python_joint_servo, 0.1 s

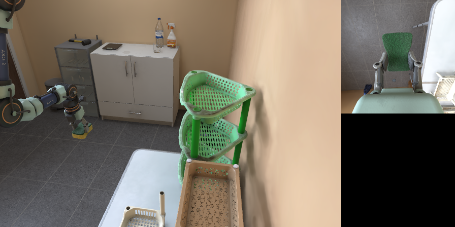R joints 8 -26 110 1 -72 -8, 220 -24 112, 20 0 -98, -1 -100 0, 47. Torso joints 553. Base. Camera -689 -622 804, 84 14 -52, 16 -99 0
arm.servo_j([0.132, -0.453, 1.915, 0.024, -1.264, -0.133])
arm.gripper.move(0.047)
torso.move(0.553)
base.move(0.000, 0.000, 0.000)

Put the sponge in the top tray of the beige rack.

arm.gripper.move(0.045)
base.move(-0.002, 0.000, 0.001)
